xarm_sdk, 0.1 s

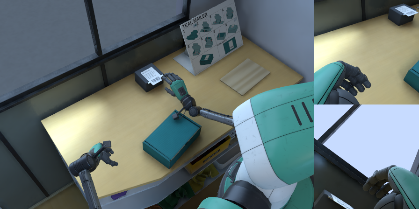R 630 -370 102, 87 -26 -42, 40 -11 91, 51, tips 15 15 125, 21 80 125, 4 82 125, -12 81 121, -27 82 110. L 533 125 161, -35 -40 -85, -88 45 15, 45, tips 15 -17 125, 21 -76 126, 4 -77 126, -13 -76 122, -28 -79 110. Base. Camera 52 464 1205, 38 -50 -78, -80 -60 0
right.set_servo_cartesian([629.9, -370.3, 102.2, 114.6, 0.3, 73.5])
right.set_gripper_position(451)
right.move_thumb(15.4, 15.3, 124.5)
right.move_index(20.9, 80.5, 125.5)
right.move_middle(4.2, 82.1, 125.3)
right.move_ring(-12.0, 81.3, 121.5)
right.move_little(-26.8, 81.8, 110.0)
left.set_servo_cartesian([532.9, 125.1, 160.7, 169.7, -30.5, -111.7])
left.set_gripper_position(395)
left.move_thumb(15.4, -16.8, 124.7)
left.move_index(20.9, -76.1, 125.5)
left.move_middle(4.1, -76.8, 125.5)
left.move_ring(-12.5, -76.2, 121.5)
left.move_little(-27.8, -79.3, 109.6)
base.move(0.0, 0.0, 0.0)

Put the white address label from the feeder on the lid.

right.set_servo_cartesian([640.7, -371.1, 90.8, 114.7, 0.2, 73.5])
right.set_gripper_position(428)
right.move_thumb(15.4, 17.3, 124.5)
right.move_index(20.9, 79.4, 125.5)
right.move_middle(4.2, 81.1, 125.3)
right.move_ring(-12.0, 78.3, 121.5)
right.move_little(-27.9, 81.8, 109.0)
left.set_servo_cartesian([533.0, 125.3, 160.6, 169.7, -30.5, -111.7])
left.set_gripper_position(329)
left.move_thumb(15.4, -20.8, 124.8)
left.move_index(20.9, -72.6, 125.5)
left.move_middle(4.1, -71.8, 125.5)
left.move_ring(-12.8, -72.8, 121.5)
left.move_little(-27.7, -77.1, 109.6)
base.move(0.0, -0.2, 0.0)
